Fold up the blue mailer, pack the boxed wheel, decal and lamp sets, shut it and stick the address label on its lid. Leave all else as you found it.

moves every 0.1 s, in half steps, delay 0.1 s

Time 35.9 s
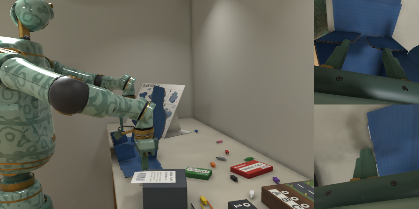C508 R486591465499600500477500597000e447515410 L466572561502600500599498514064e421519619

hold
hold
R499508509
R497506518
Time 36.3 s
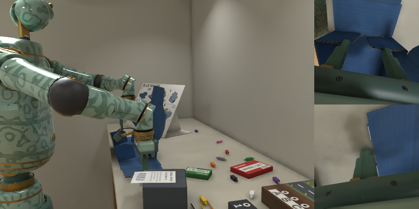C508 R486591465500600500477500597000e447516410 L466572561502600500599498513064e421519619

R496504520
hold
hold
R499502509
R499496511504500501500
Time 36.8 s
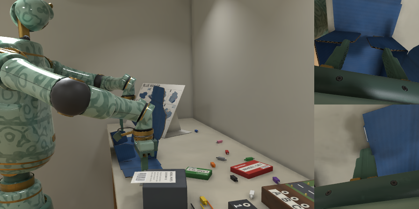C508 R486591467500600499477501597000e448516411 L466572561502600500599498513064e421519619

R499488511507500502500
R499480511514500504500
R498476513523500505500
R499474515537500509500
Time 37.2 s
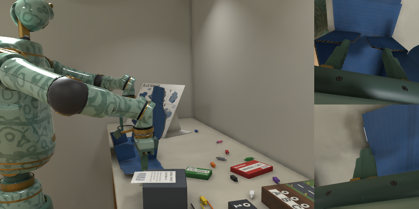C508 R486589467499600505477494597000e447515409 L466572561502600500599498513064e421519619

R497472516551498513500
R497470518563498517500
R497468522569500519500
R497470524573502518500
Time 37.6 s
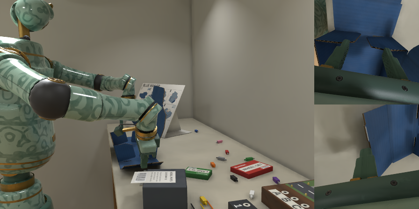C508 R485582470489589544479455587000e440516401 L466572561502600500599498514064e421519619

R497472528568502515500
R496476533545500510500
R494484538523500505500
R490494547504500501500
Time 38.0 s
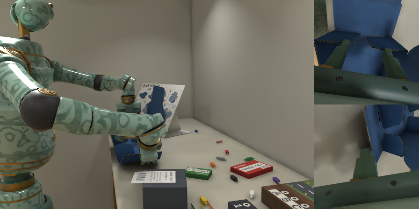C508 R484577476482564575485423562000e435521399 L466572561502600500599498513064e421519619

R489500550496500499500
R494500533
hold
R499504509500500500500
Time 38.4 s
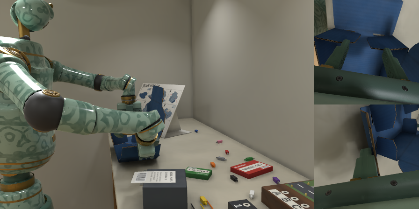C508 R482576483483564575485423562000e436522400 L466572561502600500599498513064e421519619

hold
hold
L497522503499500504493
hold
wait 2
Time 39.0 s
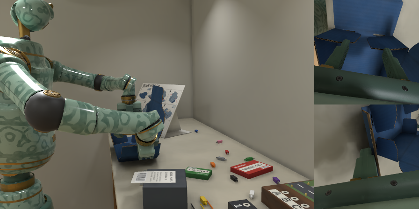C508 R482576484483564575485423562000e436523401 L466572561502600500599498513064e421519619

hold
hold
L499520503499498503494
hold
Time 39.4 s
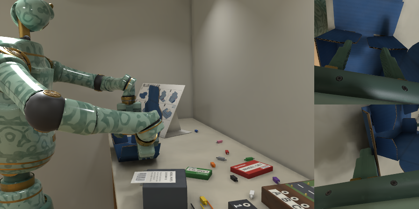C508 R482576484483564575485423562000e436523401 L466573561501600500599499513049e421519619

L497520503
hold
hold
R494496521491500499524
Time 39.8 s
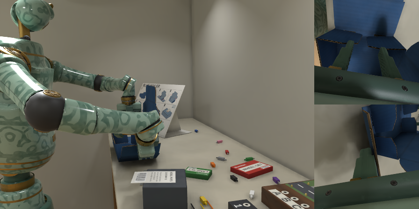C508 R482576483483564575485423562000e436523401 L466573561501600500599499514049e421519619

R488490540484502497540
R488482548484502495540
R489480550486500496532
R488484552
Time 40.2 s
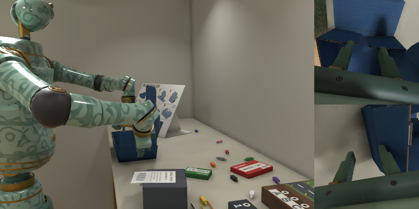C508 R480574491485572568484431570061e439521402 L466573561501600500599499514049e421519619

R488490554
R488496552e521500527
R489500550498500501500
R490502545494500500500
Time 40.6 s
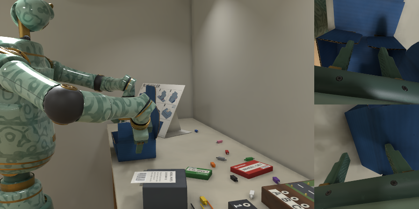C508 R478572503485573566484432572068e444520408 L466573561501600500599499514049e421519619

R490502545485500501491
R491504543472498503500 L498520501
R491510537460496505500
R482518521447496507500
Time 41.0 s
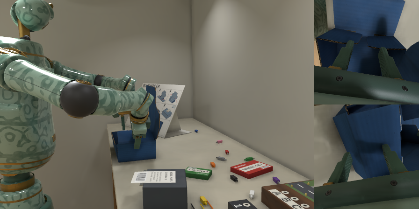C508 R476572512484583554484444581059e451518417 L466573561501600500599499514049e421519619

R472526503441494507500
R468530494442492509500
R470532491447490513496
R471532488455490517500
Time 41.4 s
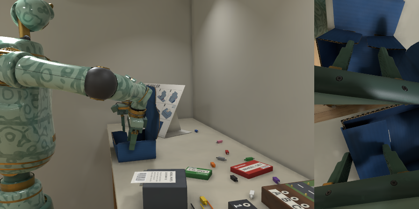C508 R470577513476596516483479596059e460510435 L466573561502600500599498514048e421519619

R472532486463490521492
R477532482474492523500
R480530479484496522484
R491518480492498513500
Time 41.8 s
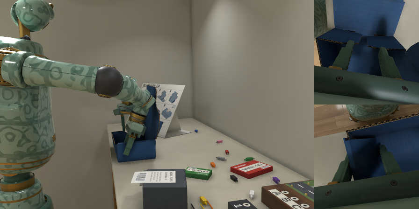C508 R464584509461592492478499598036e462510449 L466573561502600500599498514048e421519619

R499508484497498505485
R504502486
R503498491500500500491
R502496493499500498482 L497518503501500504500
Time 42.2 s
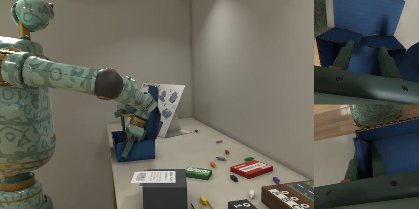C508 R464585506457590490478500597012e462511449 L466573561502600500599498514049e421519619

R501496497
R501498497500500500500
hold
hold
hold
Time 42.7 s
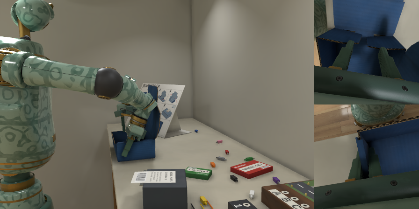C508 R464585506457590490478501598008e462511449 L466573561502600501599498514048e421519619

R500508500
R501518502502500499508
R501522502500500500500
R500530500
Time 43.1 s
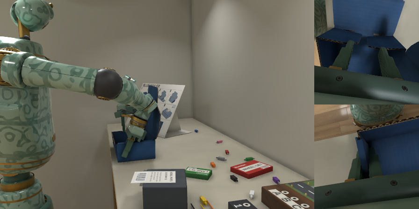C508 R464586506457590491479500598009e462511449 L466573561502600501599498514048e421519619

R498530501
R497528499
R496528499
R494526500498500507510
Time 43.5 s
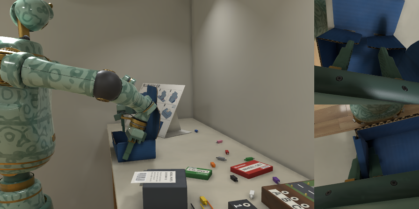C508 R465588506460591491478500597009e462513449 L466573561502600501599498514048e421519619

R494524500499500509507
hold
hold
R491516497496500512524
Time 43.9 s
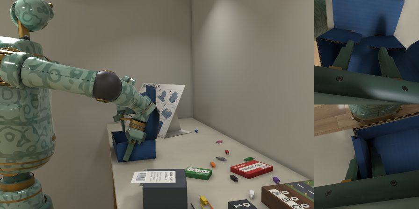C508 R465589506463592492478499598016e462513448 L466573561502600500599498514048e421519619

R493500498495500510500
R499478498497500505500
R516450503503500484500
R537426509507500464500
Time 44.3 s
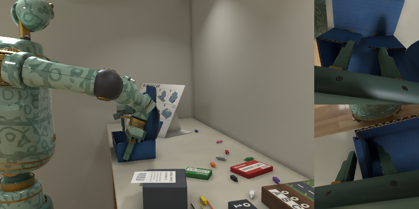C508 R465586506464593492478500598040e462512448 L466573561502600500599498514048e421519619

R545420515512500452500
R546424519513500449494
R533450517508500468500
R517482513503500489465
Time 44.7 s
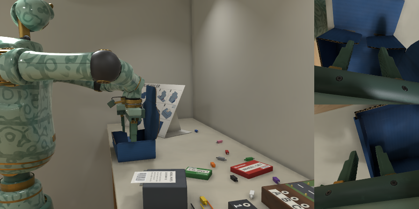C508 R474569509498600500478500598034e462499441 L466573561502600500599498514048e421519619

R509504508
R503514503
R500520500
R500524500
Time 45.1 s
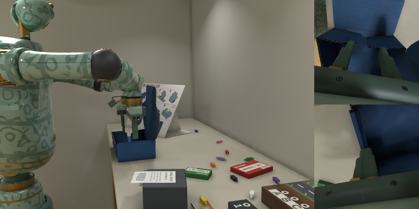C508 R476570510500600500478500598000e463498442 L466573561502600500599498514048e421519619

R501524502
R501522502 L499516503
R500524500 L499502503
R500526500 L499484504499498504497
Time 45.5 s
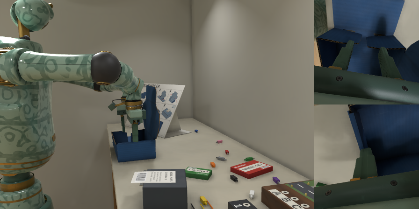C508 R476573510501600500478500598000e463500442 L466573561502600501599498514049e421519619

L497464509499490503500
L492454521498474501482
R500508500 L481470551500442500500
R500492500 L469494578501414502482
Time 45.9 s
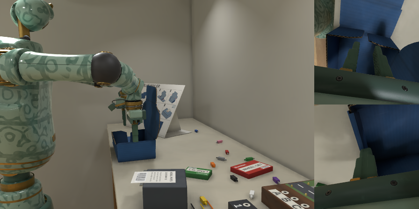C508 R476573510500600500478500598000e463500442 L464566565501600500596499529027e421514622

R500486500 L462504588500400500500
R499488498500500500534 L460508589500398500492
R499494492 L466518589500396500500
R503504489 L477532590501398502500
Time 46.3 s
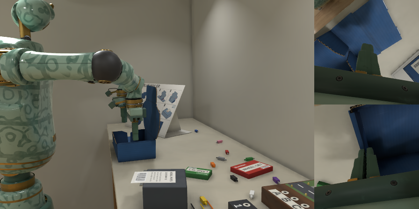C508 R476571510500600500478500598018e463499442 L456567585501600500550500587000e408509636

R502522493 L486548591501398502500
R501536497 L494554584500406500500
R499540498 L498534551502444499500
R500536500502500499466 L499512517502482499500
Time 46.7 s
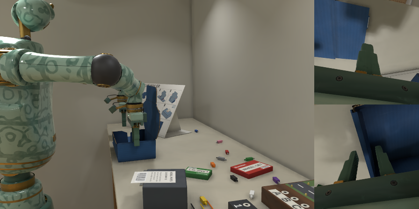C508 R477576509500600499478500598034e462501441 L454577603500600499480500598000e395509643

R499524498
hold
R497506499
hold
